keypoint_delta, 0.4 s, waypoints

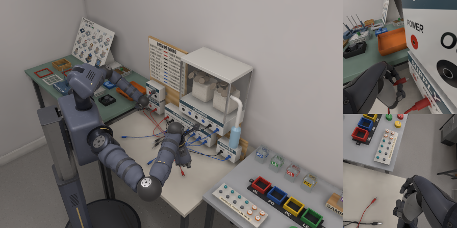R 67 1074 1029, -8 85 51, 42 50 -76, 9, tips 18 30 106, 18 64 108, 7 43 74, -10 40 66, -22 39 60. L -176 1300 1746, 30 91 29, 70 0 -72, 0, tips 18 -36 105, 18 -57 108, 6 -45 63, -10 -42 56, -22 -42 51. Base. Camera 2133, 1 61 79, 100 -1 0

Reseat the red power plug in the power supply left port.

R499500499499497504503502497t500501500i500500500m500500500r500500500l501501500 L494499494497501503504501496t504475482i506525481m500500500r500500500l501500500 B500500500
